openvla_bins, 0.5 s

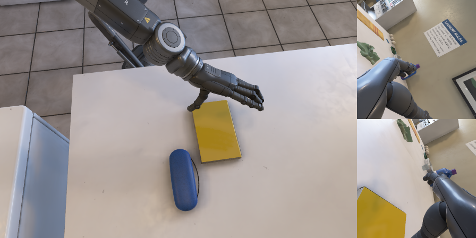R 115 -24 588, 22 76 61, 97 -9 -24, 96, tips 15 -36 106, 21 130 107, 4 131 108, -13 131 105, -30 124 85. L 223 -458 455, -11 83 -55, -99 -13 0, 96, tips 15 12 123, 21 -106 124, 4 -106 125, -13 -107 122, -28 -104 102. Camera 639, 0 -41 -91

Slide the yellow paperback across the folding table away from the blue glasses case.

119 136 146 112 83 122 255 128 128 128 128 128 128 128 128 128 128 128 128 128 128 128 128 128 128 128 128 128 255 128 128 128 128 128 128 128 128 128 128 128 128 128 128 128
